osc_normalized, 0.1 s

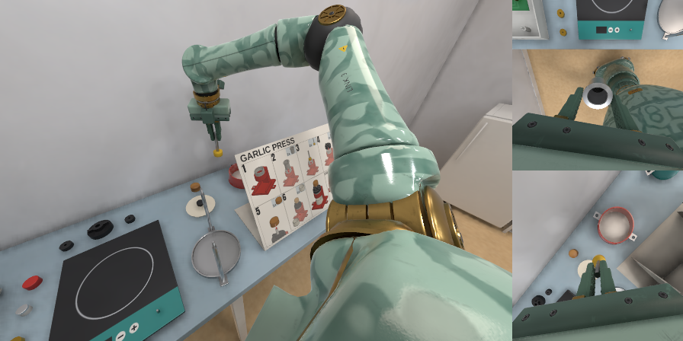R 542 -440 255, 12 -17 -98, -84 -54 -1, 10. L 300 118 276, 0 0 -100, -57 -82 0, 52. Base. Head -56 37. Camera 135 -73 518, 44 -66 -61, -83 -56 0

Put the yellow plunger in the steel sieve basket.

[0.000, 0.000, 0.000, 0.000, 0.000, 0.000, 0.87, 0.000, 0.000, 0.000, 0.000, 0.000, 0.000, 0.16, -0.073, -0.094, -0.026, 0.000, 0.000]
